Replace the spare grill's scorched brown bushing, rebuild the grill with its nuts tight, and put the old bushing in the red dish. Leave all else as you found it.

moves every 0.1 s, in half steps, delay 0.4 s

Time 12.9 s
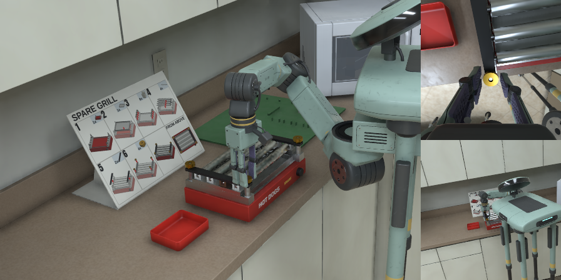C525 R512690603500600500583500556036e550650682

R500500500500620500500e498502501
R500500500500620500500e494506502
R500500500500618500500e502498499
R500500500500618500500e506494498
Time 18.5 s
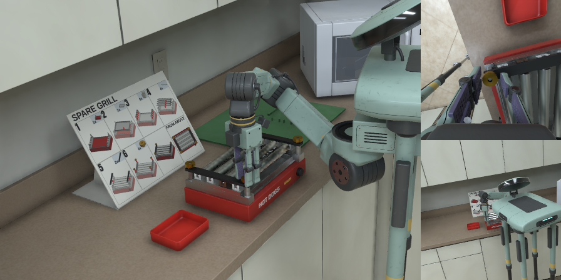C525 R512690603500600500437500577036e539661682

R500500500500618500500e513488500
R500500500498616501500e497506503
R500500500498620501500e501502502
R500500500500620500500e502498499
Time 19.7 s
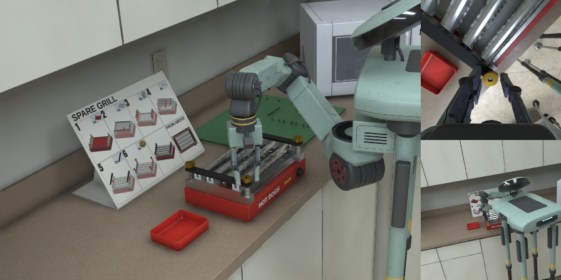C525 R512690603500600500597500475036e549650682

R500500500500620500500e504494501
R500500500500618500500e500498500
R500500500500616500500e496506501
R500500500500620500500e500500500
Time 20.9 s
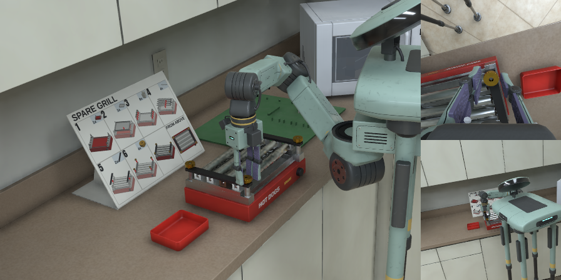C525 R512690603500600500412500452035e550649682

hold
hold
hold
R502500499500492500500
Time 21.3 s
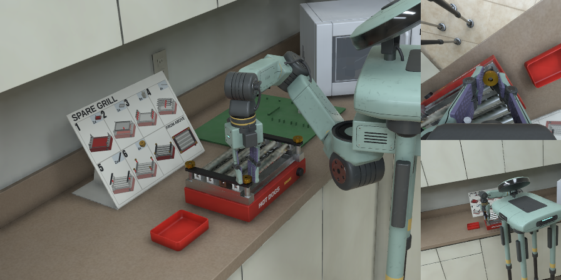C525 R512690603500600500407500464026e550649682

R502500499500454500500
R502500499500410500500
R503500501500386500500
R503500501500380500500e462544499
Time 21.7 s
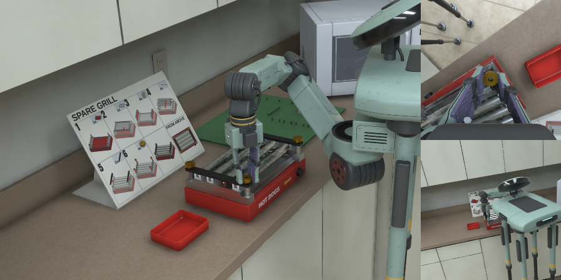C525 R512690603500600500407500462026e550649682

R503500501500382500500e489514499
R503500501500380500500e500502500
R503500501500382500500e500502500
R503500501500380500500e502498499
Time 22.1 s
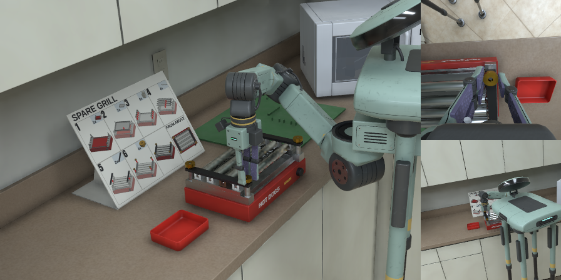C525 R512690603500600500454500411026e541659683

R503500501500380500500e504496501
R503500501500380500500e500500500
R503500501500380500500e500500500
R503500501500380500500e504496501
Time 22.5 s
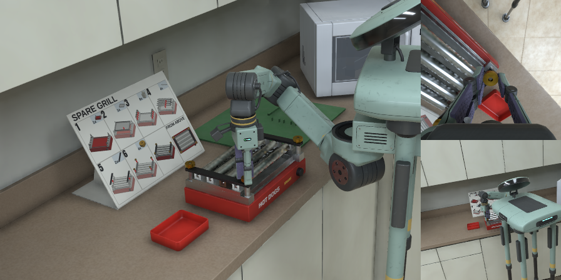C525 R512690603500600500535500406026e541660683

R501500502500380500500e498504501
R501500502500378500500e497504499
R501500502500380500500e502498499
R501500502500382500500e500500500
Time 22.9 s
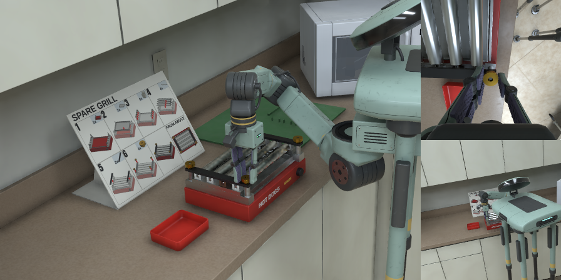C525 R512690603500600500593500463026e541659683

R501500502500384500500e498502501
R501500502500382500500e500500500
R501500502500380500500e504496501
R501500502500382500500e500500500
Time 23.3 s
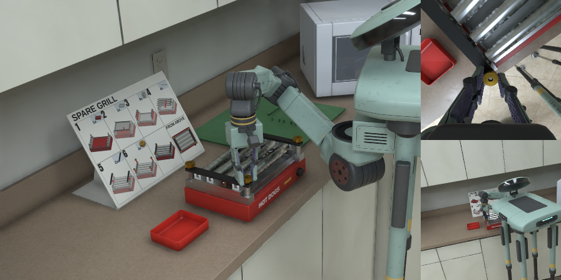C525 R512690603500600500589500546026e541660683

R500500500500384500500e500500500
R500500500500380500500e504496501
R500500500500382500500e498504501
R500500500500388500515e494508500
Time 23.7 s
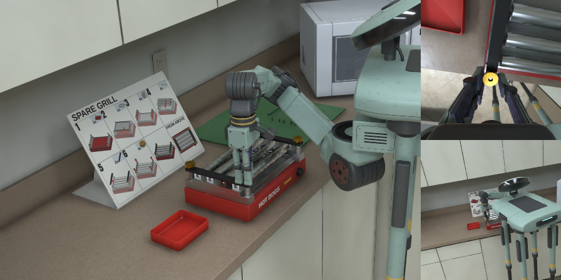C525 R512689603500600500527500596026e541660683

R501500502500428500510
hold
hold
R499500498500500500500
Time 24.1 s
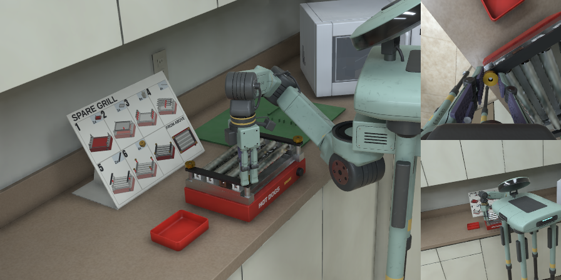C525 R512689603500600500448500585026e540660682

hold
hold
hold
R502500499500546500500e531466505
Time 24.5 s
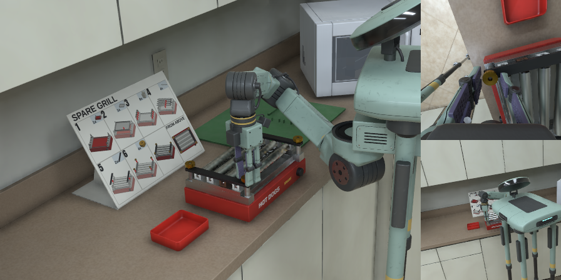C525 R512689603500600500437500578036e539661682

R502500499500592500500
R503498501500616500500
R501498502498620501500e539462498
R498500501498618501500e513492500
R500500500500620500500e502498499
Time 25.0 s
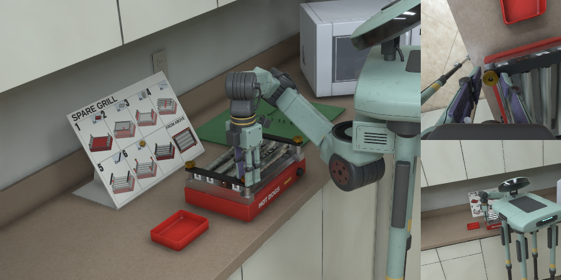C525 R512689603500600500454500589036e544655682

R500500500500618500500e502496499
R500500500500616500500e500500500
R500502500500618500500e496506501
R500500500500618500500e496504499
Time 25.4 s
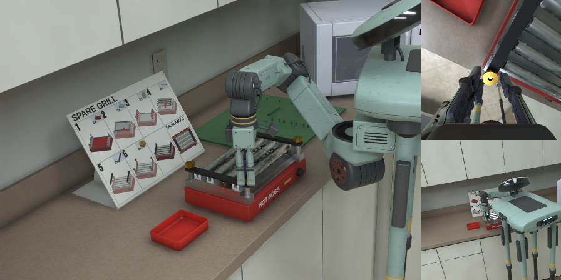C525 R512689603500600500535500594036e550650682

R499498498500620500500e502496499
R499500498500618500500e502496499
R500500500500618500500e498504501
R500500500500616500500e494508502
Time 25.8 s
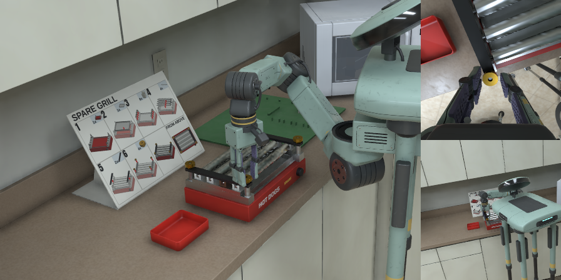C525 R512689603500600500593500537036e549650682

R500500500500618500500e494508502
R500500500500620500500e502496499
R500500500500618500500e504494501
R500500500500620500500e500498500
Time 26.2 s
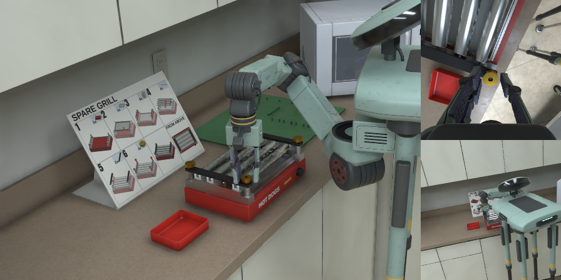C525 R512689603500600500590500456036e549650682

R500500500500618500500e496506501
R500500500500616500500e500502500
R500500500500616500500e504496499
R500500500500620500500e502498499
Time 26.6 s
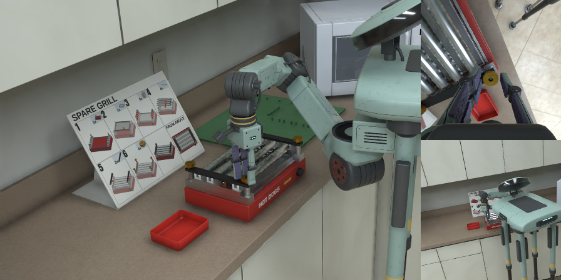C525 R512689603500600500527500404036e549650682

R498500501500618500500e498502501
R498500501500610500500e502496499
R500500500500572500500e504494499
R502500499500530500500
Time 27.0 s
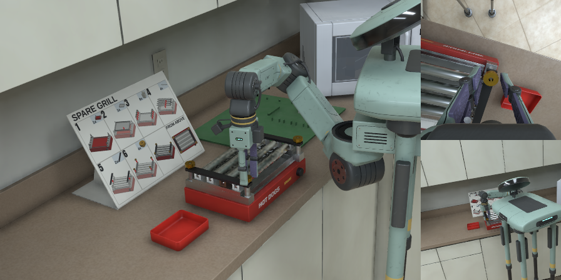C525 R512689603500600500447500415036e550650682

R500500500
R498500501500500500464
hold
hold
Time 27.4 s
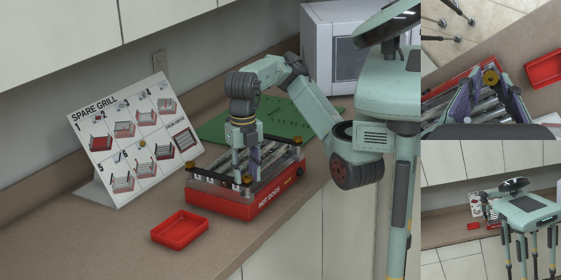C525 R512689603500600500407500463036e550649682

hold
hold
hold
hold
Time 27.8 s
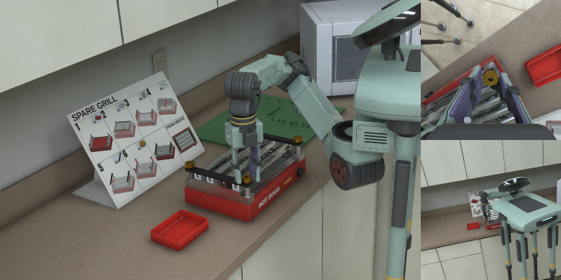C525 R512689603500600500407500464027e550649682

hold
R502500499500492500500
R502500499500454500500
R502500499500412500500e447560504
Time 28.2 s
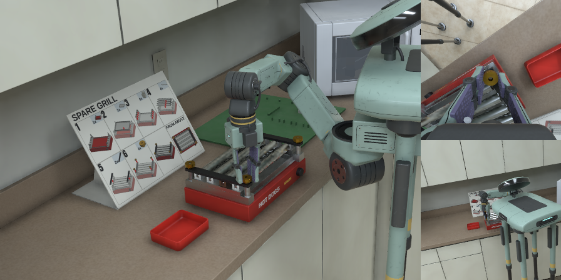C525 R512689603500600500407500463026e550649682

R502500499500386500500e439568500
R502500499500380500500e464540499
R502500499500380500500e492510501
R502500499500380500500e498502501
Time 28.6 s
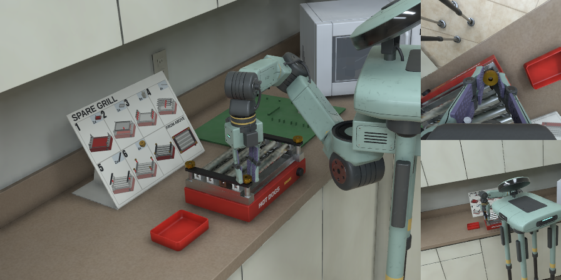C525 R512689603500600500416500445026e545654683

R503500501500382500500e498504501
R503500501500382500500e502500499
R503500501500380500500e504498501
R503500501500378500500e500502500
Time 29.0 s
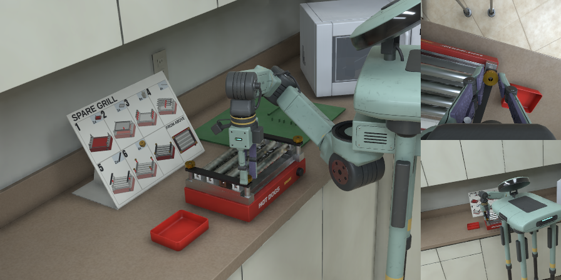C525 R512689603500600500494500400026e541659682

R503500501502378499500e500498500
R503500501502380499500e504494501
R501500502500380500500e509492501
R501500502500382500500e498504501
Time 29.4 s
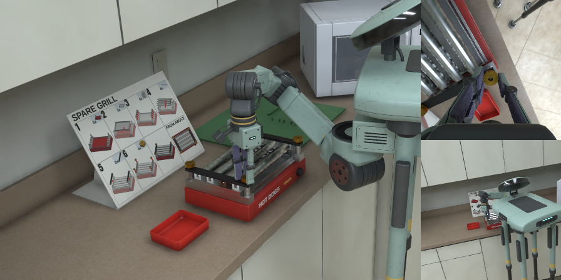C525 R512689602500600499562500421026e541660683

R501500502500380500500e496506501
R501500502500380500500e500500500
R501500502501380502500e502498499
R501500502501380502500e498504501
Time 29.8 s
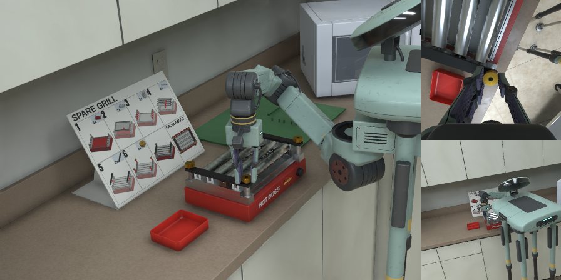C525 R512689602500600499600500494026e541659683

R499500503500380500500e500500500
R499500503500384500500e504496501
R499498503500382500500e500500500
R498498501500382500500e500500500
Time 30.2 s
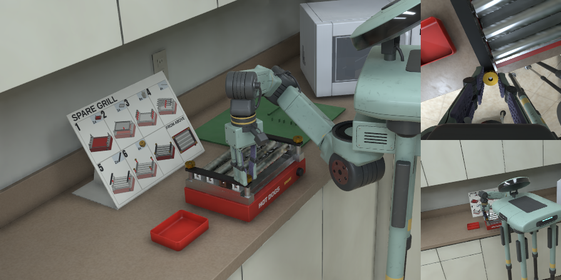C525 R512689603500600500571500571026e541660683

R498496501501382502500e504494499
R500496500501390502500e496502499
R500496500500430500500
R500498500500472500500
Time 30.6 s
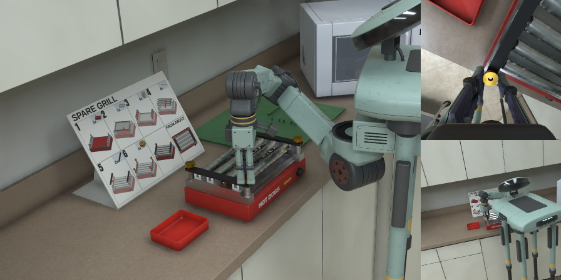C525 R512689603500600500495500600026e541660682

R500498500
hold
hold
hold
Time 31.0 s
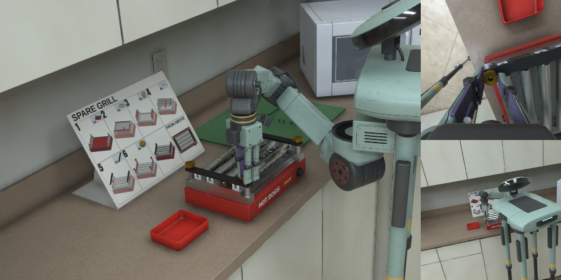C525 R512688603500600500437500578026e539661682

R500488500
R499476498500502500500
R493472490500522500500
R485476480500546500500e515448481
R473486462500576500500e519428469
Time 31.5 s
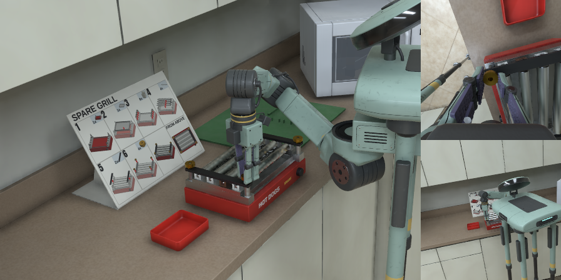C525 R512688603500600500437500578026e539660682

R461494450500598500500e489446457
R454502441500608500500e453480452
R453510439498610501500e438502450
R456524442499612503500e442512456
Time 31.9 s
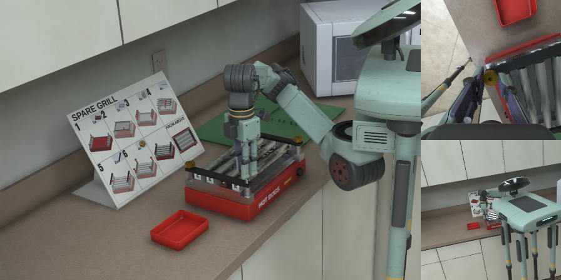C525 R510683600500600500455500589026e541650678

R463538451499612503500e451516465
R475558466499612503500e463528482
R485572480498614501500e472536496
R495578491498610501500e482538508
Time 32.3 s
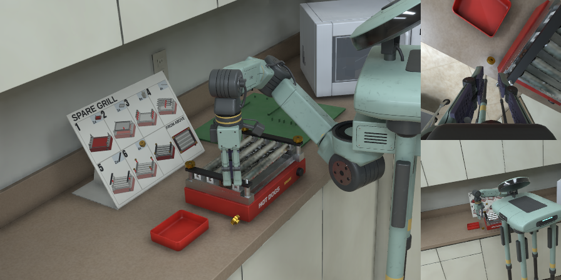C525 R501684588501600500530499595022e531648668

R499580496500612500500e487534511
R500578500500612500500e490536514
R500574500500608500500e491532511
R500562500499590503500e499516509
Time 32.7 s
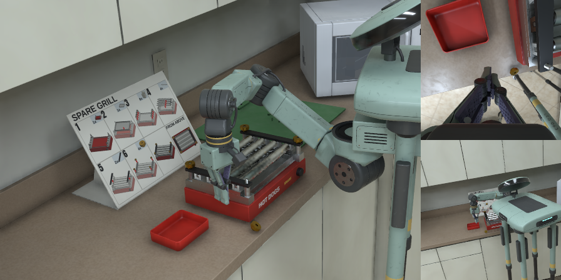C525 R496696582500600500589500545000e525654666

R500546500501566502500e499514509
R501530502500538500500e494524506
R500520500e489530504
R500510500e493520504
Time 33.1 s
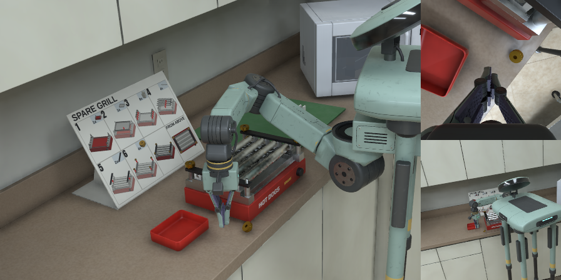C525 R496712582501600500596499471000e523660668

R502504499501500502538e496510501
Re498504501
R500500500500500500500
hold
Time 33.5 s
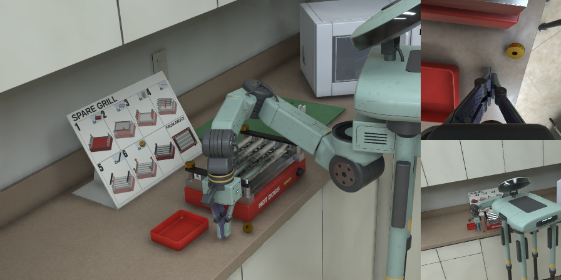C525 R496718582500600500587500450000e521664668

hold
hold
hold
hold
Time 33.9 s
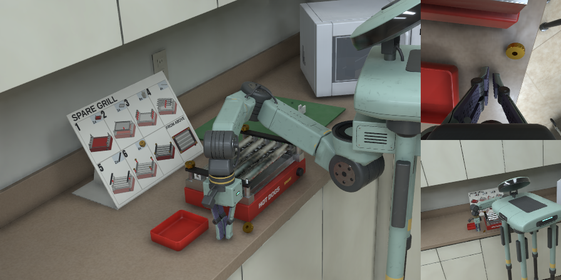C525 R496718582500600500587500450015e521665668

hold
hold
R500492500
R500482500
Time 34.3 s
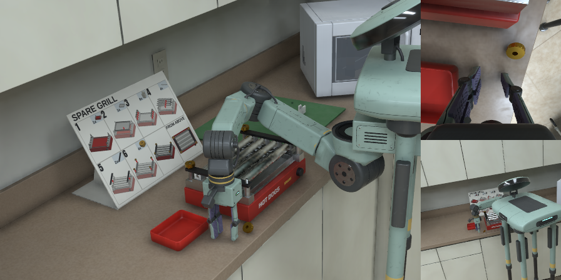C525 R496718582500600500587500450038e521665668

R504468501502502499500
R514460504505504496500
R528464508512510492500
R537478511519514488500
R544488513522516484500
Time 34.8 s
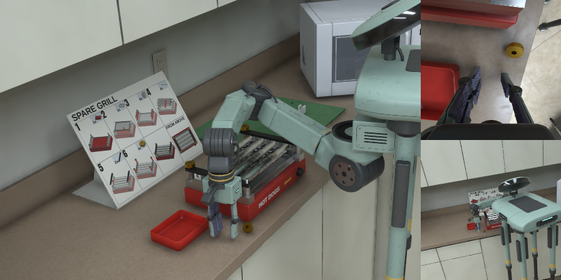C525 R496715582500600501586500450038e522663668

R543496511522516484500
R537500511519514486500
R528500508513510489500
R514500504506506494500
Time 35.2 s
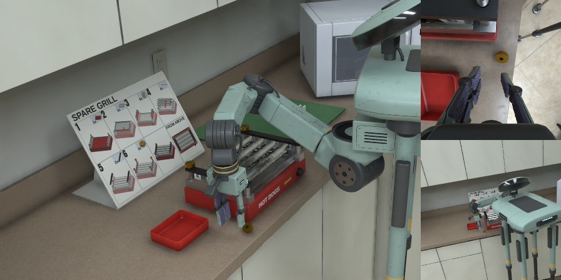C525 R503709584508599511582500442038e522656664

hold
R500500500
hold
R500500500500502500500
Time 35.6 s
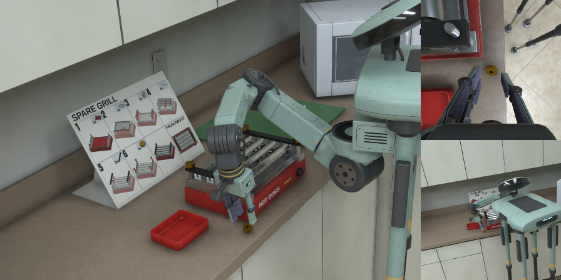C525 R509709586516597520577500436038e522653661

R501508502500510500500
R501514502500520500500e497518509
R501520504500524500500e490534514
R501524504500522500500e492532513
R503524503500514500500
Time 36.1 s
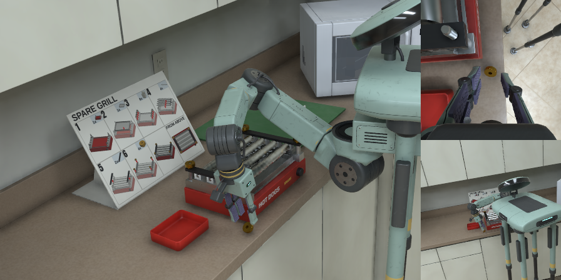C525 R509710586517597520575500434038e522653661

R505522503
R505518503
R503516503
R501510502
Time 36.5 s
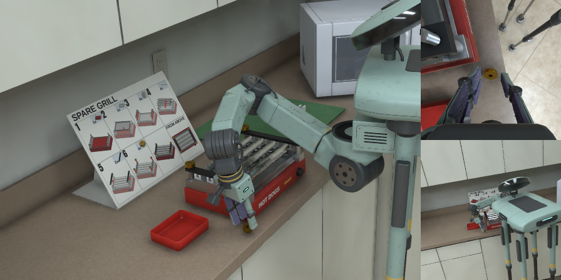C525 R510714586520597517565500424038e520658663

hold
R500502500
R500500500500500500462
hold
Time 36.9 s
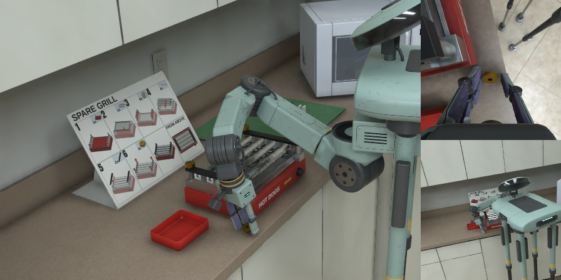C525 R510717587520597517564500424038e520659664

hold
hold
hold
hold
hold
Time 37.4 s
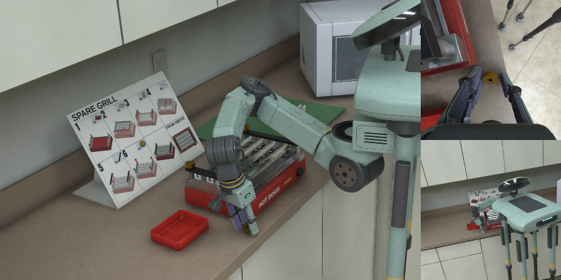C525 R510717587520597517565500424030e520659664

hold
hold
R499490498
R497480499
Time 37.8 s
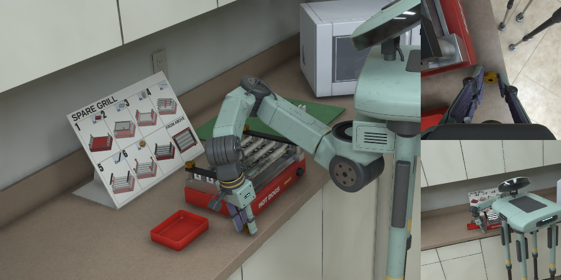C525 R510717587520597517565500424026e520659664

R497472497
R497474497
R497484499
hold
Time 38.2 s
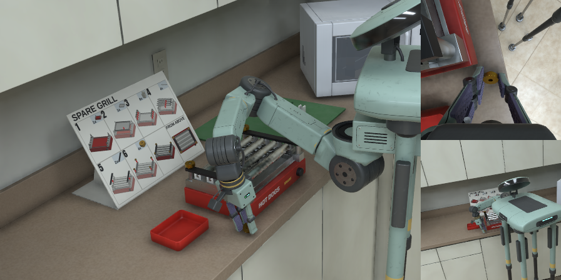C525 R510716587520597517564500424026e521658664

R500498500
hold
hold
hold
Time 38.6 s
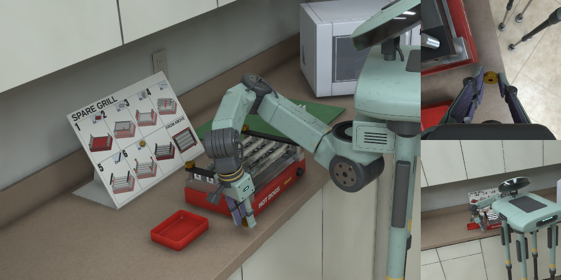C525 R510712586520597517565500424026e521657663

R491502497494500508500
R481504493486500517500
R474506491479500521500
R469506489478500524500
R467506488477500526500
R467506488476500529500
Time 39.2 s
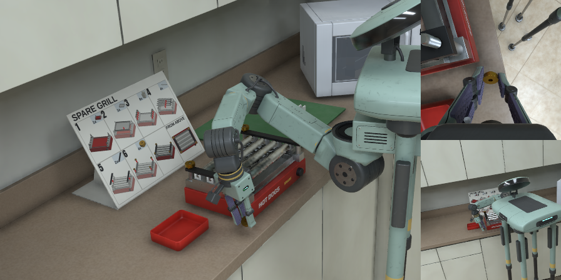C525 R508712586517598514565500424026e522657665

R467504488476500529500
R469506489477500528500
R479510492483500520500
R486516494489500512500
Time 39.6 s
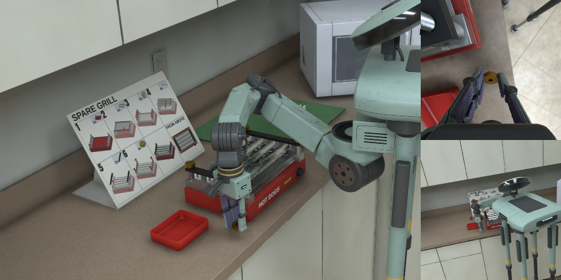C525 R502714584500600499565500424026e526662672

R493516498495500506500
R497514499499500503500
R500508500
R500504500500500500515
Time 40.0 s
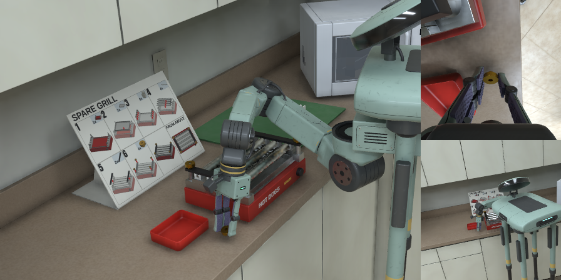C525 R497715582483597486565500424026e530667678

R501502502500500500512
hold
hold
hold
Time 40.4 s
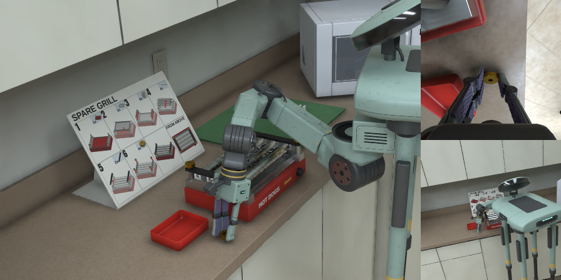C525 R496718581481597484565500424026e530668678

hold
R500488500
R500470500
R500442500
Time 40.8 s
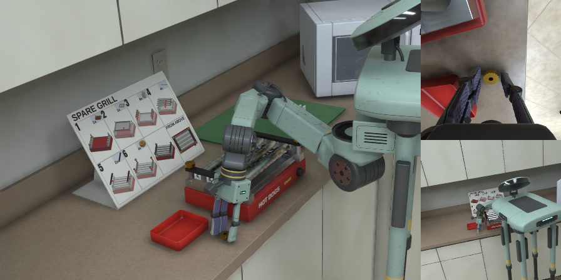C525 R496718582481597484565500424038e530668678

R500418500500504500505
R499402503501522497500e504452480
R496398508503546495500e493456471
R490408522504576492497e505442469
R481426540503602489500e506448473
